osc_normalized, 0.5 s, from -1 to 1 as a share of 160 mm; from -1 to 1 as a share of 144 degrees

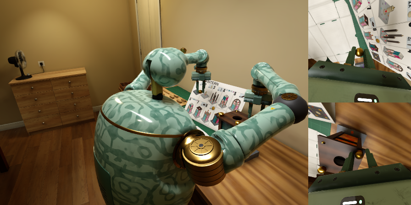R 584 -68 223, -1 1 -100, 45 -89 -1, 34. L 600 316 242, -2 -1 -100, 82 -57 -1, 24. Base. Camera -216 -538 660, 45 81 -39, 86 -51 -6

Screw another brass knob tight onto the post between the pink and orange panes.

[-0.005, 0.009, 0.005, 0.003, -0.001, 0.447, 0.37, 0.000, 0.000, 0.000, 0.000, 0.000, 0.000, 1.00, 0.000, 0.000, 0.000]
